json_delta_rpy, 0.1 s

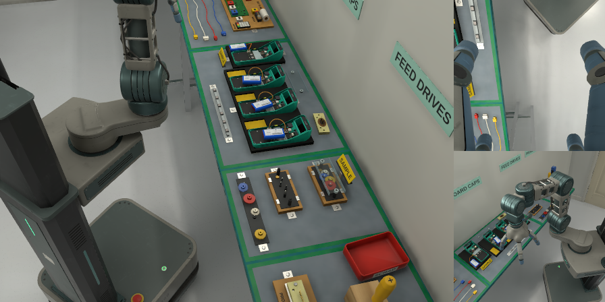R 454 85 307, 0 0 -100, 0 100 0, 160, tips 0 -93 158, 93 0 158, 0 93 158, -93 0 158. Base. Camera -459 -806 1021, 56 37 -74, 57 -82 1

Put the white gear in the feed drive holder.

{"base": {"forward": 10.2, "left": -0.2, "turn_left": -3.3}}
